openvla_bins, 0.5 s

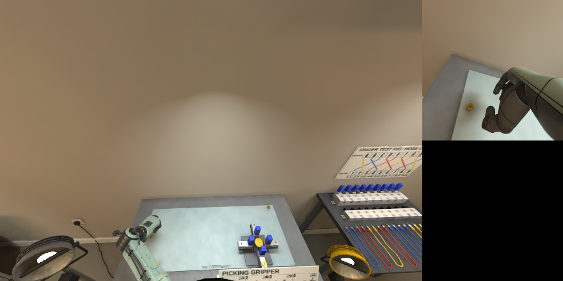R -348 526 885, -9 78 62, 35 -56 75, 21, tips 22 28 129, 23 84 130, 8 53 89, -13 48 80. Base. Camera 1071, 0 -80 -60

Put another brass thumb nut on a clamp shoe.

107 172 172 130 111 121 46 128 128 128 128 128 128 128 128 128 128 128 128 128 128 128
